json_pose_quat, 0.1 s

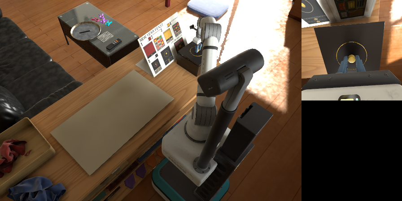R 474 -505 142, 0 0 -100, 0 -100 0, 23. Base. Camera -212 643 1308, 42 -41 -81, -70 -71 0
{"arm": {"position": [0.474, -0.505, 0.142], "rotation": [0.002, 1.000, 0.002, 0.002], "gripper": 0.023}, "base": [0.000, 0.000, 0.000]}

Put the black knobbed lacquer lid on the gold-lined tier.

{"arm": {"position": [0.474, -0.505, 0.138], "gripper": 0.000}}
